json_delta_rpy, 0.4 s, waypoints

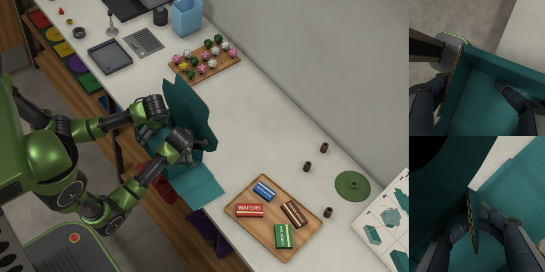R 598 -98 18, 14 -8 -99, -65 -76 -3, 0, tips 0 -6 143, 12 8 146, -12 8 143. L 518 53 42, -30 14 -95, 93 26 -26, 65, tips 0 40 145, 12 -40 147, -12 -43 146. Base. Camera -76 -942 1679, 38 44 -81, 80 -60 5

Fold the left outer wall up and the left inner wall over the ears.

{"right": {"position": {"x": -1.7, "y": -1.5, "z": -18.4}, "rotation": {"roll": -0.2, "pitch": 0.9, "yaw": 0.2}, "thumb": {"thumb_x": 0.0, "thumb_y": 27.1, "thumb_z": -17.2}, "index": {"index_x": 0.0, "index_y": -22.6, "index_z": -12.5}, "middle": {"middle_x": 0.0, "middle_y": -22.6, "middle_z": -9.1}}, "left": {"position": {"x": 3.0, "y": 23.5, "z": 5.5}, "rotation": {"roll": 6.1, "pitch": -1.5, "yaw": 2.3}, "grip": 0.49, "thumb": {"thumb_x": 0.0, "thumb_y": 0.4, "thumb_z": -0.2}, "index": {"index_x": 0.0, "index_y": 2.4, "index_z": 0.0}, "middle": {"middle_x": 0.0, "middle_y": 4.1, "middle_z": 0.0}}, "base": {"forward": 0.0, "left": -0.1, "turn_left": 0.0}}
